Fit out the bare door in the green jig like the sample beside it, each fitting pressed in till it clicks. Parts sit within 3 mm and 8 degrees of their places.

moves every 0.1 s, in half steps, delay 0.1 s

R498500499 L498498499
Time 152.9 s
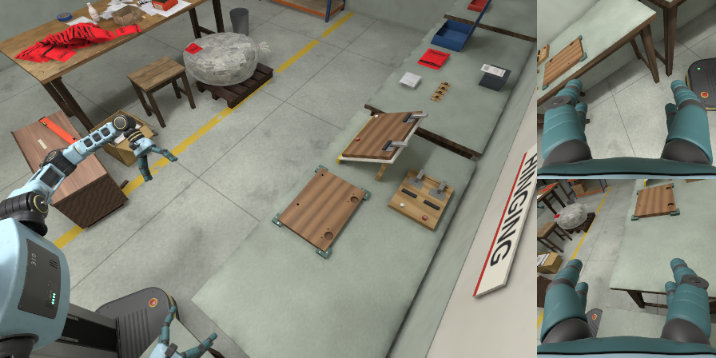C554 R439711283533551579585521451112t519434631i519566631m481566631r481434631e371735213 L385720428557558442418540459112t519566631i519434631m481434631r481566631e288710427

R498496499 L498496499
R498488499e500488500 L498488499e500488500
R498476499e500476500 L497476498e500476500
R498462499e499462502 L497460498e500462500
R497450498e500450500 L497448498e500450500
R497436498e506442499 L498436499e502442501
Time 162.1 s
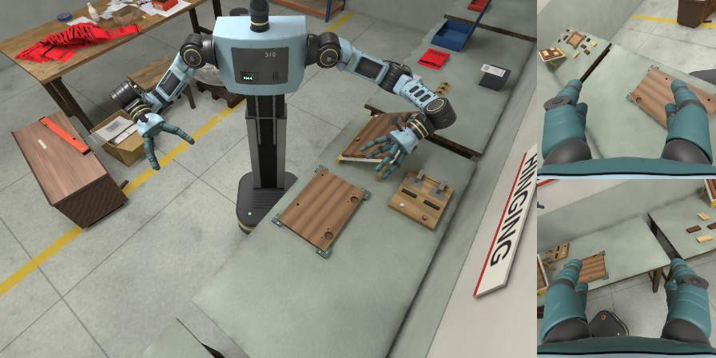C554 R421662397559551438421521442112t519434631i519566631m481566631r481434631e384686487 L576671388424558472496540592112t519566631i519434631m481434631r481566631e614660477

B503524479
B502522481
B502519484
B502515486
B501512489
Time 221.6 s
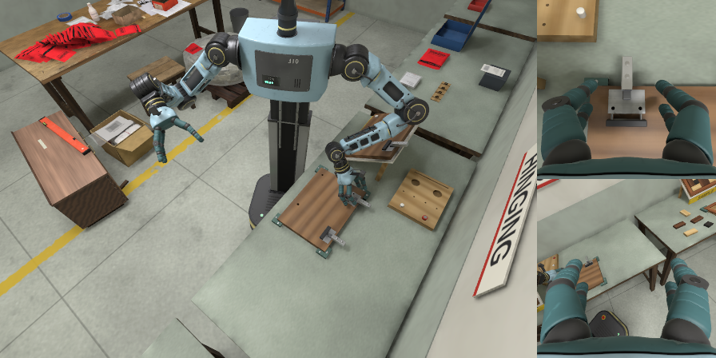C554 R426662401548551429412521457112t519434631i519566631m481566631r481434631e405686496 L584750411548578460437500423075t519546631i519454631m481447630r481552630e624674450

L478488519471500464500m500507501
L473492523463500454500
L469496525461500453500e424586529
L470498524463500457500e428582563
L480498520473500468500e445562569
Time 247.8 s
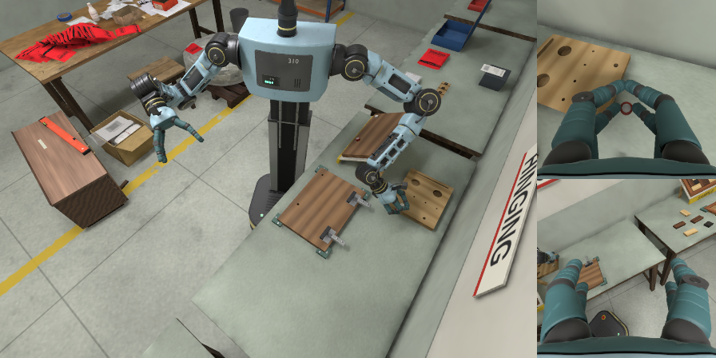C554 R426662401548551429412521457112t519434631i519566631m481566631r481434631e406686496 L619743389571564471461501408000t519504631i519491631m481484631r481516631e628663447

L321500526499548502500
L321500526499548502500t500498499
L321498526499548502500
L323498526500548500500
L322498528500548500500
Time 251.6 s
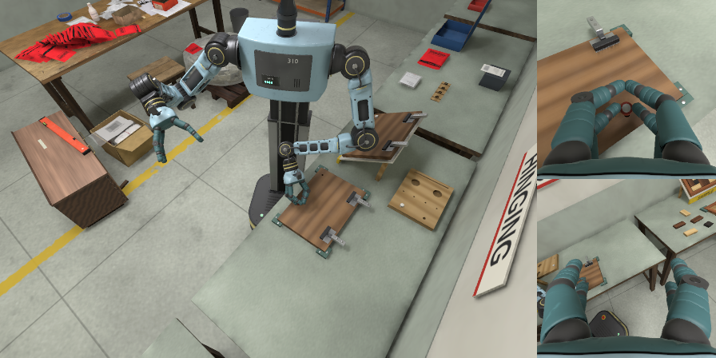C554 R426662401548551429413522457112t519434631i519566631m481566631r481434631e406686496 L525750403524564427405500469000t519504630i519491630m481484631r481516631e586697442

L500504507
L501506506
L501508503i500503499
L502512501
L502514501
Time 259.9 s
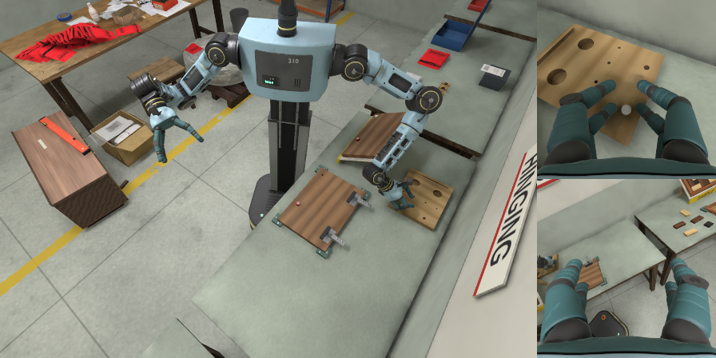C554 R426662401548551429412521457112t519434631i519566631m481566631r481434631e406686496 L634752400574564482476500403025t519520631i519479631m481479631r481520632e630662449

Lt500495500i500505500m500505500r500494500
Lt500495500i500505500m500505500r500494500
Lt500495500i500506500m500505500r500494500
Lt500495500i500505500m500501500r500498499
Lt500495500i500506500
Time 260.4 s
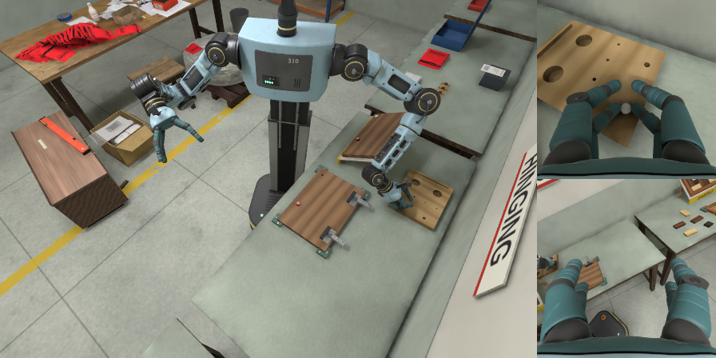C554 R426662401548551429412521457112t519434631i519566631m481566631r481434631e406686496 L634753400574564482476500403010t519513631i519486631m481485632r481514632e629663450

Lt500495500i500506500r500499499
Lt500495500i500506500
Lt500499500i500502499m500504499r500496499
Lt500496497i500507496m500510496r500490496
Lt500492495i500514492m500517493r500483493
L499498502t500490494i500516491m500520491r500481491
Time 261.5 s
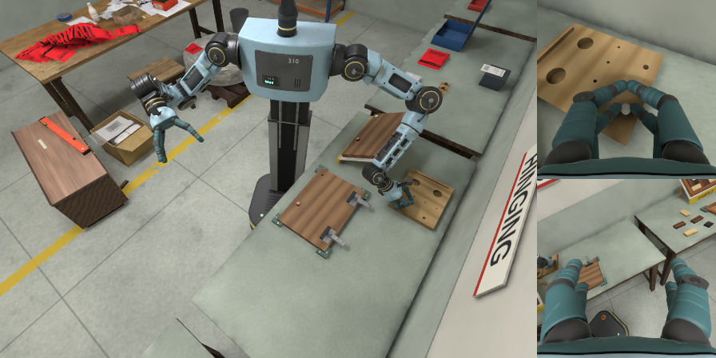C554 R426662401548551429412521457112t519434631i519566631m481566631r481434631e406686496 L634750400574564481476500403000t519508630i519494630m481485631r481513631e630660449

L473454509500508500500i500502499
L447464516500516500500t500496498i500506497m500510496r500490496
L412476526500526500500t500491496i500514493m500517493r500483492
L378488537500536500500t500493497i500510495m500514494r500486494
L355494551500544500500t500499500i500501499m500505498r500495498
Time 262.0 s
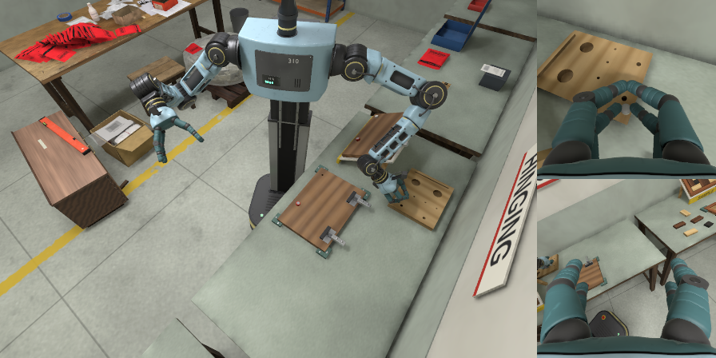C554 R426662401548551429412521457112t519434631i519566631m481566631r481434631e406686496 L624743402572564474466500406000t519506629i519495629m481486631r481512631e632657450

L343498562500548500500t500500501i500501500
L339500572500550500500i500501499
L339500579500552500500i500501499
L342500588499552502500t500499499i500502499
L346498593499552502500t500498499i500503499m500507498r500494498
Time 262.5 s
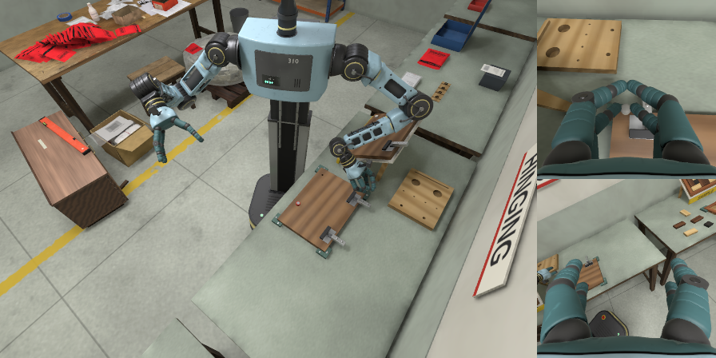C554 R426662401548551429412521457112t519434631i519566631m481566631r481434631e405686496 L593743414560564452437501423000t519507631i519493630m481485631r481513631e627669452

L354500600499552502500t500494497i500510496m500514495r500487495
L360500605500550500500t500495498i500508497m500511496r500490496
L378506600500544500500t500499500i500502500m500505499r500495499
L399514585500538500500i500501500
L431522562500528500500m500505498r500494498
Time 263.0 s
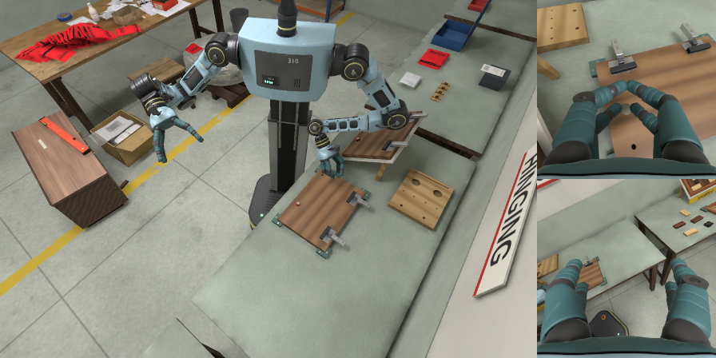C554 R426662401548551429413522457112t519434631i519566631m481566631r481434631e405685496 L562744435539564434413501450000t519507630i519494630m481485631r481513631e614688459

L458528539t500499499i500502499m500506498r500494498
L480526520
L493520510501504503500
Li500503499
L501504503t500498500
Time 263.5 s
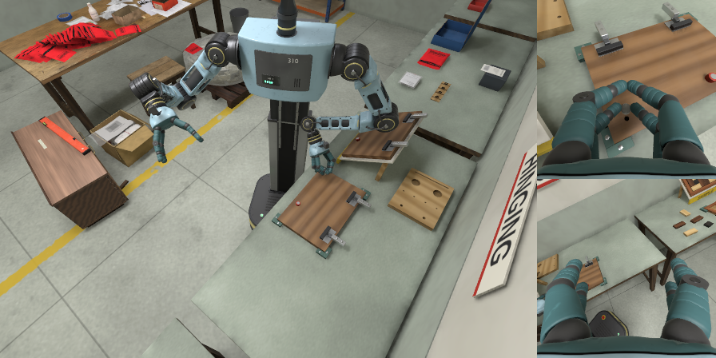C554 R426662401548551429413522457112t519434631i519566631m481566631r481434631e405686496 L557748439534564431410500457000t519507630i519494630m481485631r481513631e610691461

hold
Li500502499
Lt500498499
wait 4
L503500502
hold
hold
L502500501
hold
hold
hold
L501502503
L499502504
L497504508
L496506509
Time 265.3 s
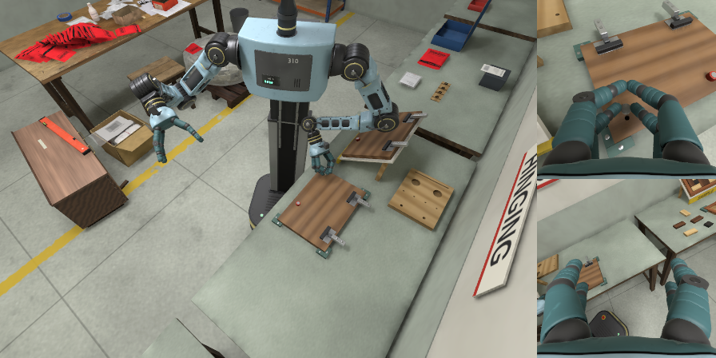C554 R426662401548551429413522457112t519434631i519566631m481566631r481434631e406686496 L557749440533565431410500457000t519507630i519494630m481485631r481513631e610691461

L495508511
L495510511
L495508511
L497506508
L499508504
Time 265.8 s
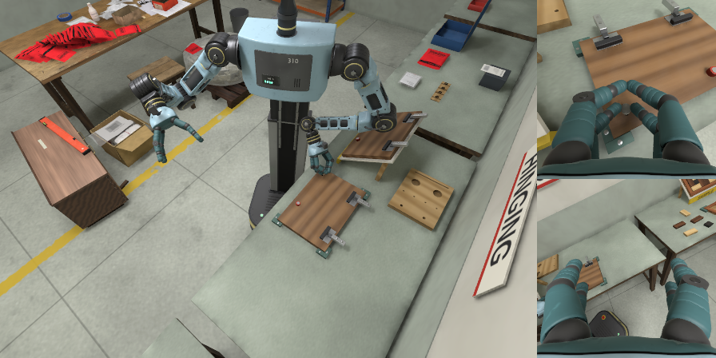C554 R426662401548551429413522457112t519434631i519566631m481566631r481434631e405686496 L556750441533565431410500457000t519507630i519494630m481485631r481513631e609693462

L501510503
L501512503
L501514503501500498500
L502514501
L502510501
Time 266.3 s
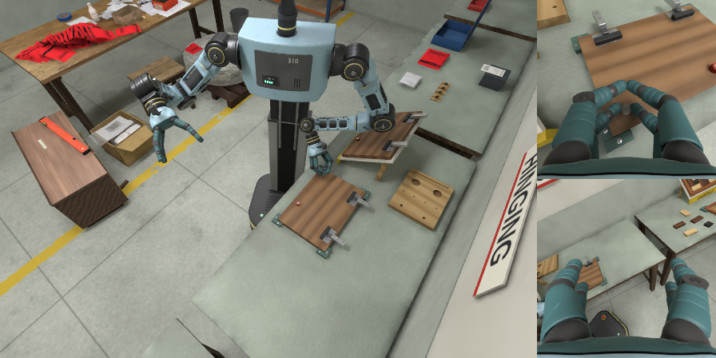C554 R426662401548551429413522457112t519434631i519566631m481566631r481434631e405686496 L555752442533565431410500457000t519507630i519494630m481485631r481513631e608693463

L502506501
hold
hold
hold
Lt500501500i500500499m500504499r500496499
Lt500507500i500493500m500499499r500502499
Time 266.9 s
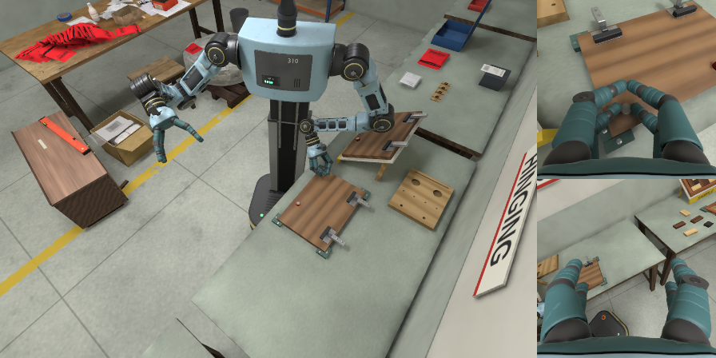C554 R426662401548551429413522457112t519434631i519566631m481566631r481434631e405686496 L555754442534565431410501457000t519507630i519494630m481486631r481513631e607694463

Lt500512501i500488501m500495500r500506500
Lt500511501i500488502m500494500r500506500
Li500491501r500505500
Lm500498500
Li500498500
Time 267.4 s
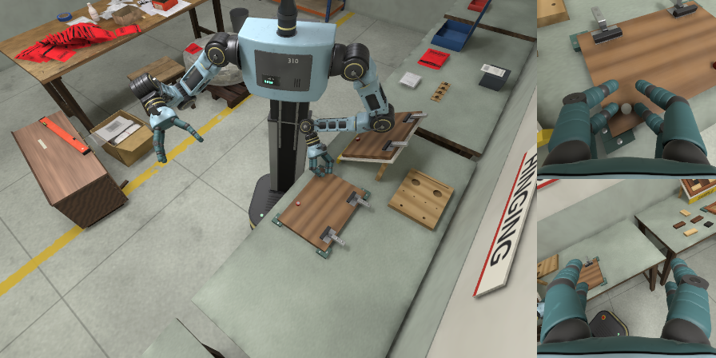C554 R426662401548551429413522457112t519434631i519566631m481566631r481434631e406686496 L555754442534565431410501457022t519519631i519481631m481480631r481519631e607694463

hold
L502496501
L502490501
L502484501
L503478502
L508482505
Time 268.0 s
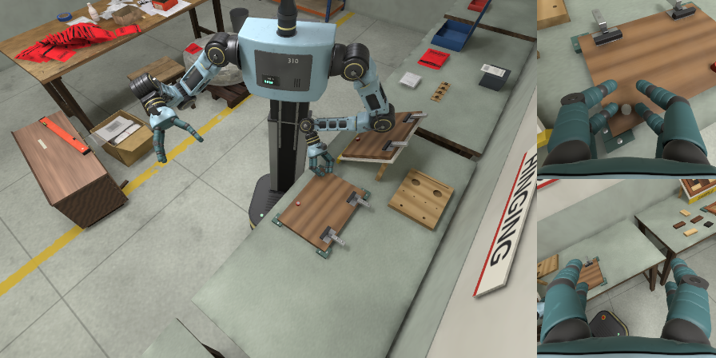C554 R426662401548551429413522457112t519434631i519566631m481566631r481434631e406686496 L556752442534565431410501457024t519520631i519480631m481480631r481520631e608693463

L516488513
L522496517
L526498519
L522500514
L513502509
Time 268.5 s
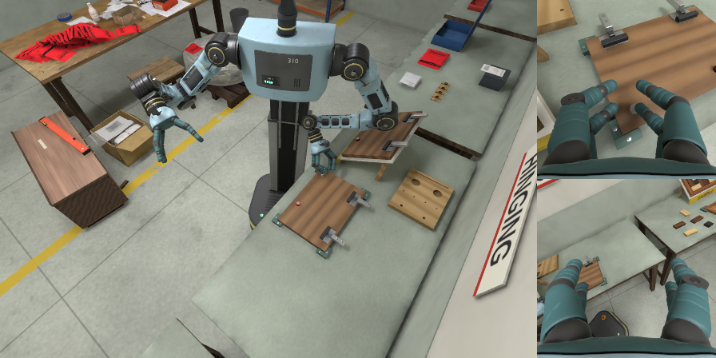C554 R426662401548551429413522457112t519434631i519566631m481566631r481434631e406686496 L559750444533565431410501457024t519520631i519480631m481480631r481520631e610691463

L507508504
L503514502
L501520503
L502522504
L502524504
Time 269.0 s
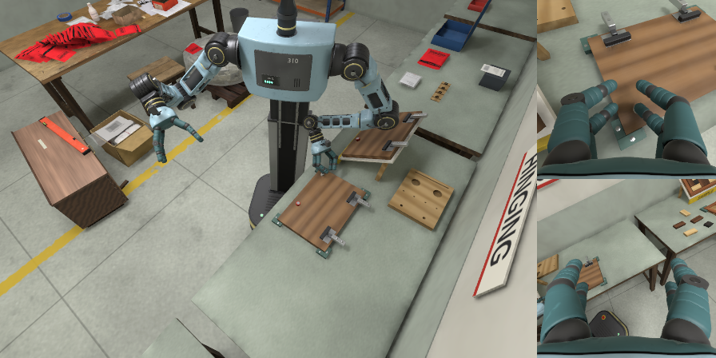C554 R426662401548551429413522457112t519434631i519566631m481566631r481434631e406685496 L559751445533564431410500456024t519520631i519480631m481480631r481519630e611691464

L504524505
hold
L506522506r500503503
L506522506505502496500r500504504
Lr500505504
hold
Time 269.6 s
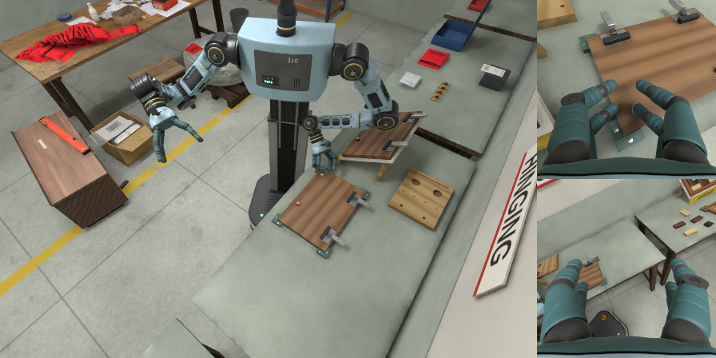C554 R426662401548551429413522457112t519434631i519566631m481566631r481434631e406686496 L559752444533564430410497456024t519520631i519480631m481480631r481517629e611691464

Lr500506504
Lt500509500i500491500m500491500r500517504
L506520506t500521500i500479500m500479500r500533503
L506514506t500521500i500478500m500478500r500539501
L503504502r500541499
L499490497t500506499r500543497
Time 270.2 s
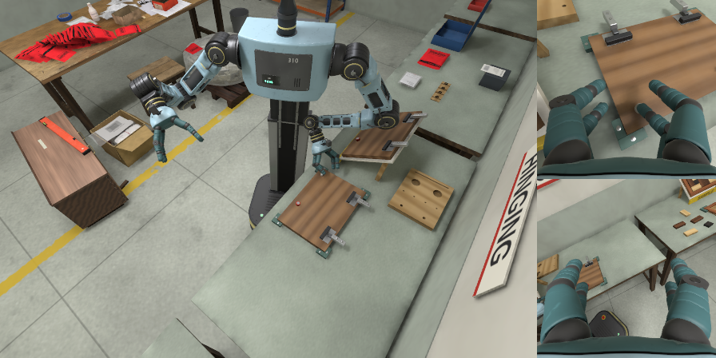C554 R426662402548551429413521457112t519434631i519566631m481566631r481434631e406686496 L561752446533564430410498456064t519541632i519460631m481460631r481527630e612691464

L493472488r500542496
L492448476504500498500r500501500
L488438452506500502500r500485502
L483436424511500505500r500481503
L475436391515500507500r500488501
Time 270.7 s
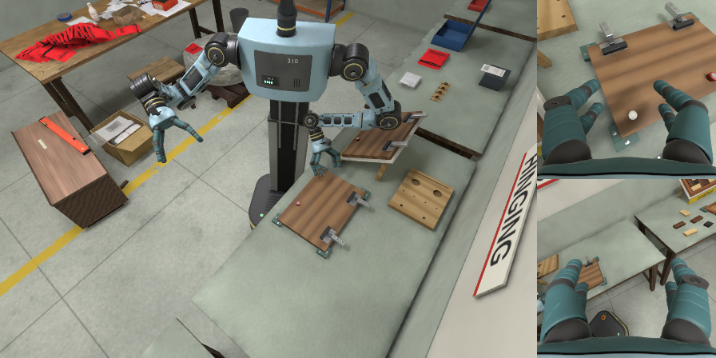C554 R426662401548551429413522457112t519434631i519566631m481566631r481434631e405686496 L558744440533566433410500456069t519543631i519457631m481457631r481552631e613690462

L467436367516500508500r500494500
L463434352518502509500
L461432348520502510500
L461434351520502510500
L465438360518502509500e476470408
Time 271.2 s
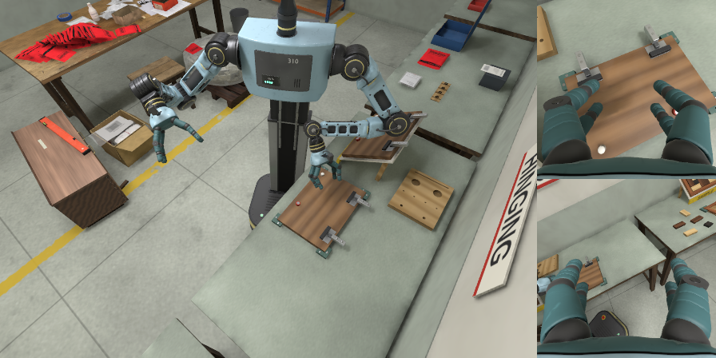C554 R426662401548551429412521457112t519434631i519566631m481566631r481434631e405686496 L551731410529577443410501457069t519543631i519457631m481457631r481544631e612685446

L469446382515500510500e477458407
L476456408512500508500e482454417
L486472441e489462443
L493484467505500503500e497474465
hold
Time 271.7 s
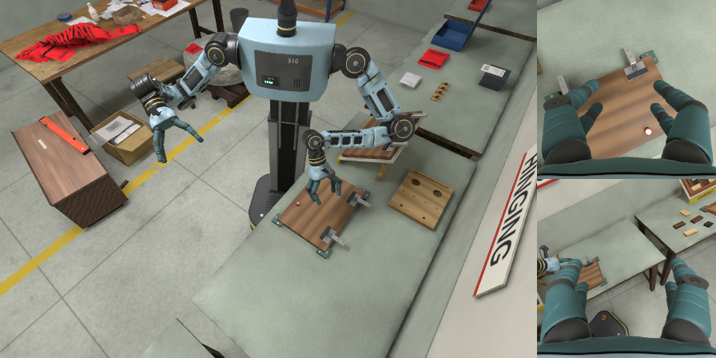C554 R426662401548551429412522457112t519434631i519566631m481566631r481434631e406685496 L546723392525582449410501457069t519543631i519457631m481457631r481544631e608679433

hold
hold
hold
hold
hold
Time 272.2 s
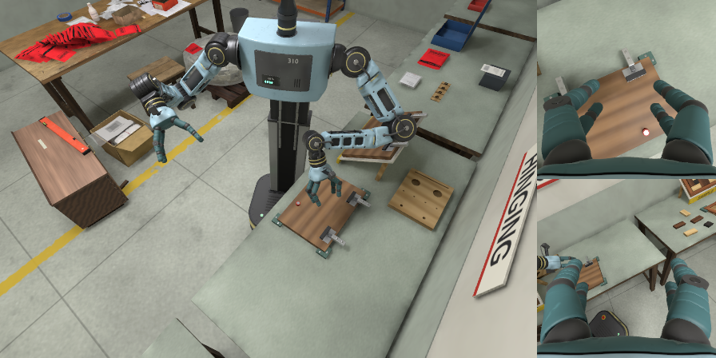C554 R426662401548551429413522457112t519434631i519566631m481566631r481434631e406686496 L546723391525583450410501457069t519543631i519457631m481457631r481544631e608677430

hold
hold
hold
hold
hold
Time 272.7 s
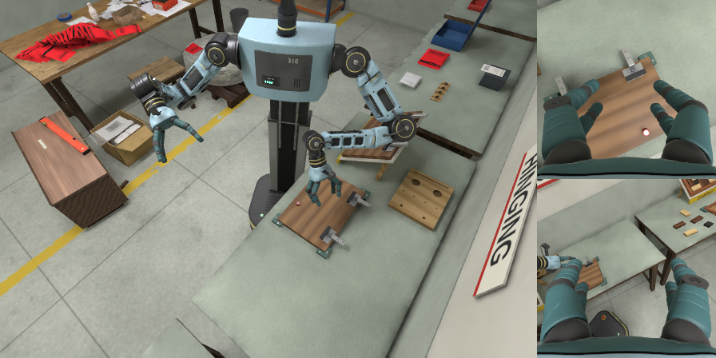C554 R426662401548551429413521457112t519434631i519566631m481566631r481434631e406686496 L546723391525583450410501457069t519543631i519457631m481457631r481544631e608677430

done
